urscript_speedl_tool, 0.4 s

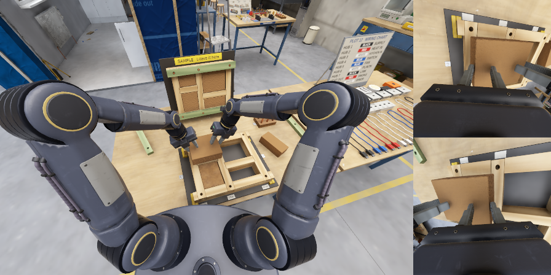R 48 588 421, -32 94 -8, 91 33 26, 39. L -73 587 387, 31 95 9, 91 -33 26, 38. Base. Head 0 53. Camera 773, 0 80 61, 100 0 0

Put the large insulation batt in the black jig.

speedl(in_tool([-0.008, 0.213, -0.109, 0.00, 0.00, 0.00]), a=5) # right
rq_move(172) # right
speedl(in_tool([-0.008, 0.234, 0.059, 0.00, 0.00, 0.00]), a=5) # left
rq_move(172) # left
set_base([0.000, 0.000, 0.000])
set_head([0.00, 0.00])
